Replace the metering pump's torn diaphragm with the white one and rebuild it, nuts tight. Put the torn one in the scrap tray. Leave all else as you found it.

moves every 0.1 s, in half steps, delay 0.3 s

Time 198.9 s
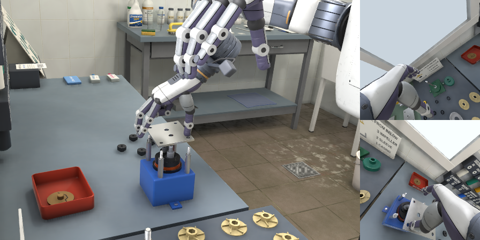C522 R498586446498600500403498475092t516503624i522611622m504609625r490540566l479539560e520517534 L515527369500600500592500540096t515512623i521394624m504394625r487393622l472396602e594510326

R500500514500538500500
R500500514500538500500
R503502515500540500500
R503500515501540502500
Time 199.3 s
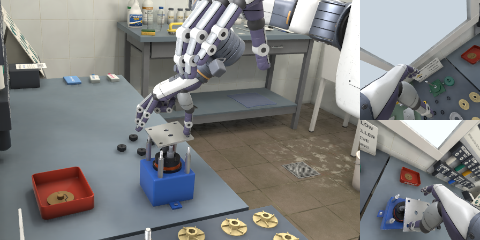C522 R498585449498600500400498502093t516503624i522611622m504609625r490540566l479539560e518517530 L515527369500600500592500540096t515512623i521394624m504394625r487393622l472396602e594510326

R505500514503540501500e490496475
R505500514502538499500e493496478
R506500513500538500500e493500476
R506500513500538500500e494490477
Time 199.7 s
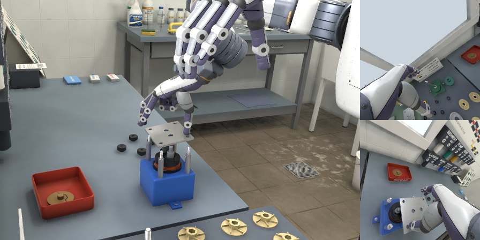C522 R498585452498600500405498530093t516503624i522611622m504609625r490540566l479539560e517518525 L515527369500600500592500540096t515512623i521394624m504394625r487393622l472396602e594510326

R508500512500538500500e495478472
R508500512500540500500e497470471
R510500510502538499500e498472475
R510500510501534497500e500474478
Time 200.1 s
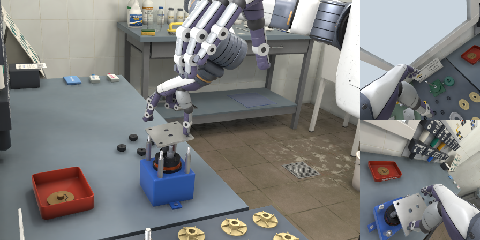C522 R499585455498600501416498554093t516503624i522611622m504609625r490540566l479539560e515517521 L515527369500600500592500540096t515512623i521394624m504394625r487393622l472396602e594510326

R508502509498528497500e502476484
R506504508494522495500e502488503
R503506508489516491500e504500517
R502508506485510488500
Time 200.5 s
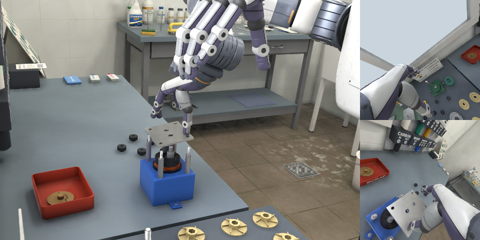C522 R501585457499600501433498574093t516503624i522611622m504609625r490540566l479539560e515512515 L516527369500600500592500540096t515512623i521394624m504394625r487393622l472396602e594510326

R498508504482506488500
R499506503486502490500
R498504501490500492500
R500502500
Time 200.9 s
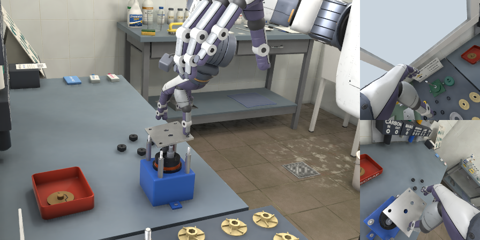C522 R502586458504600494443507582093t516503624i522611622m504609625r490540566l479539560e516511518 L515527369500600500592500540096t515512623i521394624m504394625r487393622l472396602e594510326

R500502500497500499500
hold
R500500500
hold
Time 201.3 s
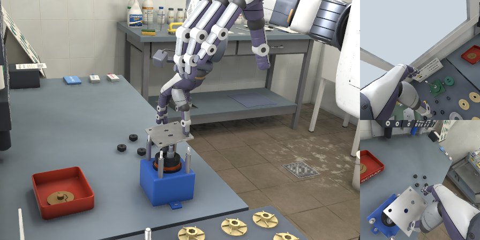C522 R502587458510599487444516581093t516503624i522612622m504609625r490540566l479539560e517512522 L515527370500600500592500540096t515512623i521394624m504394625r487393622l472396602e594510326

Ri500497501
Ri500495502
hold
hold
hold
